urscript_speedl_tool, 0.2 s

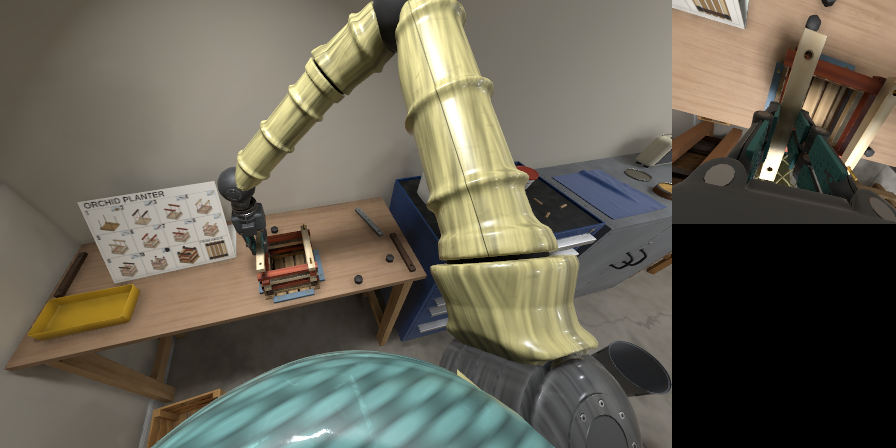R -241 591 480, 0 100 0, 97 -1 24, 21. Base. Head -27 46. Camera 781, 0 72 69, 100 0 0

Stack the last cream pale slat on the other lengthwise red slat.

speedl(in_tool([-0.002, -0.006, 0.025, 0.00, 0.00, 0.00]), a=5)
rq_move(254)
set_base([0.000, 0.000, 0.00])
set_head([0.00, 0.00])
